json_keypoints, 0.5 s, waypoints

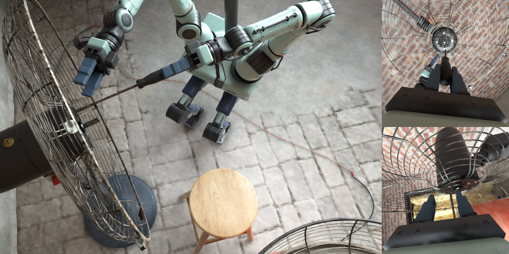R 528 -133 1080, 97 23 -2, -2 1 -100, 50. L 380 20 1070, 85 -53 -2, 28 41 87, 26. Camera 762 321 1775, -36 -21 -91, -51 86 1
{"right": {"points": [411.7, -160.1, 1082.3, 529.2, -132.8, 1114.8, 527.7, -132.3, 1045.1]}, "left": {"points": [277.9, 83.6, 1071.6, 386.0, 29.8, 1089.7, 373.3, 10.6, 1049.6]}}

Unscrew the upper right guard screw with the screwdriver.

{"right": {"points": [411.8, -160.3, 1082.2, 529.4, -133.0, 1114.7, 527.8, -132.5, 1044.9]}, "left": {"points": [279.4, 82.5, 1068.7, 384.1, 23.3, 1075.4, 378.4, 14.7, 1057.9]}}
